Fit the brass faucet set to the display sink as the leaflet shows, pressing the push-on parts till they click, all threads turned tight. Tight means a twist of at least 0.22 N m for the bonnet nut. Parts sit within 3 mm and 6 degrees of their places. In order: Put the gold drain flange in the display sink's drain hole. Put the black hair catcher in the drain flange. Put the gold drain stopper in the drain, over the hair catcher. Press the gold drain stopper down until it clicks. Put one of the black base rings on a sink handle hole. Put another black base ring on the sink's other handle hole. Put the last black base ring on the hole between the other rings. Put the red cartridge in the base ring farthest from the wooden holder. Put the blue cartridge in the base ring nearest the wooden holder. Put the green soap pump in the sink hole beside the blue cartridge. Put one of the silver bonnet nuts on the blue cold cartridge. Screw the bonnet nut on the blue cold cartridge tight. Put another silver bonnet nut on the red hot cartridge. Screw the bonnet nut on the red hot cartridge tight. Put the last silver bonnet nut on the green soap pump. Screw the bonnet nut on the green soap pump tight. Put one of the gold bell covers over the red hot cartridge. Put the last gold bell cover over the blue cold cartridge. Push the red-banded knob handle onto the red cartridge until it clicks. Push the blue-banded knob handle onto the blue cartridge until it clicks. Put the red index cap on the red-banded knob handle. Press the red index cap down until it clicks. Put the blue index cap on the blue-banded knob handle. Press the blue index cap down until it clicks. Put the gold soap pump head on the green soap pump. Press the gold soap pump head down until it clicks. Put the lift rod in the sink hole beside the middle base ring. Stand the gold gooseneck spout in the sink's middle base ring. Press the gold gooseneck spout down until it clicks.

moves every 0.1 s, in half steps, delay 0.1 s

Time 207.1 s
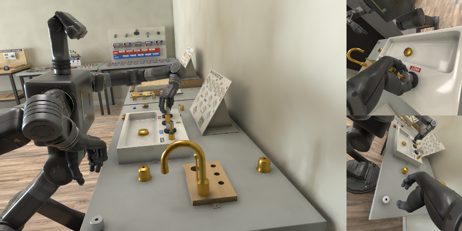C519 R438584389500600501530499595042t515518624i524576625m506576625r490540566l478539560e361559362 L484600562500600501552499586033t518477624i525430625m506428625r491459557l478460552e433563614

L500498500497400499500
L502498499499400498500i500499500
L501500502500398500500t499501500i500499500r500501502l501500502
L500500500498400501500t498497500i500503500m500502500r499500509l501501507e431480524
L500500500498402501500t498495500i500505500m500504500r499500509
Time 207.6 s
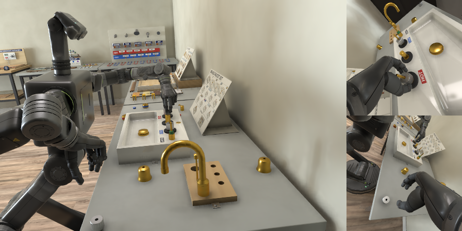C519 R437584389501600501530499595042t515518624i524576625m506576625r490540566l478539560e361559362 L484600563500600501464499593037t517479624i524427625m506427625r491460557l478460553e413561624

L502498499499408498500m500504500
L502498499499436498500t499500500i500503500m500504500
L504498500t502488497i499506498m500504498r500500499
Lt504472491i498513496m500511496r500500497l500500498
Lt506458482i497519494m499517493
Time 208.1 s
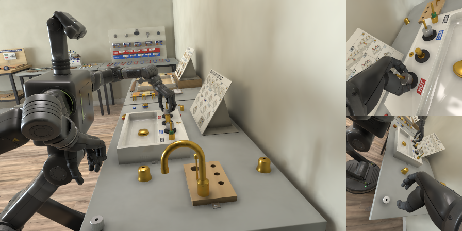C519 R437584389501600501530499595042t515518624i524576625m506576625r490540566l478539560e361559362 L484599562500600500416501555031t514477625i524432625m506431625r490460566l479461559e405558626

Lr500500497l501500497
L503498501500512500500t505459482i498519494m499517493r500500497
L504500503501546502500t504460482l501499497
L504500503501578502500t503464485i498518494m500515494r500500497
L504500500498596501500t502471490i498514496m500512496l500500498
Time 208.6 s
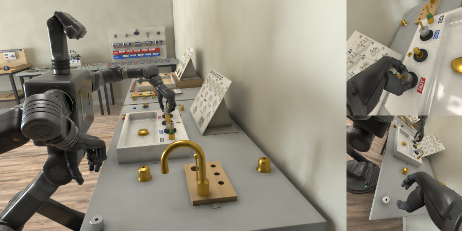C519 R437584389501600501530499595042t515518624i524576625m506576625r490540566l478539560e361559362 L484600563500600500424500565027t516474624i524432625m506432624r490460561l479461556e406558626

L504500500498600501500t501478494i498510498m500508498r500499497l500500498
L504500500498602501500t500484496i499507498m500505499l500500498e571510475
L504500500500602500500t498488497i499506499m500503499r500499498l500499498
L504500498500604500500t498491498i500504499m500502500r500499498
L502500499498604501500t498494499i500503500m500501500r500499499
